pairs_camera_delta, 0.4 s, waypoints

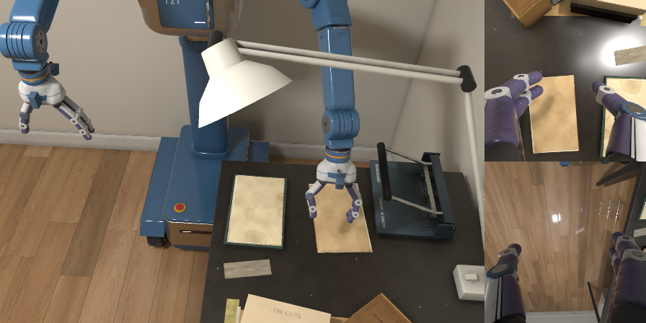R -422 -73 1140, 0 68 73, 100 5 -5, 126, tips 0 -75 146, 12 74 147, -12 74 147. L 224 129 1239, 0 92 39, -99 -5 10, 71, tips 0 47 146, 12 -41 147, -12 -41 147. Camera 1143, 0 -68 -73

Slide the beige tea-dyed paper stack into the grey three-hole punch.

R: position x=+0 y=+0 z=+1 rotation rx=+0.2 ry=+0.0 rz=+0.0 | L: position x=+44 y=+65 z=+30 rotation rx=-6.8 ry=+0.9 rz=-0.4 grip=-8 thumb thumb_x=+0 thumb_y=-3 thumb_z=+0 index index_x=+0 index_y=-2 index_z=+0 middle middle_x=+0 middle_y=-2 middle_z=+0
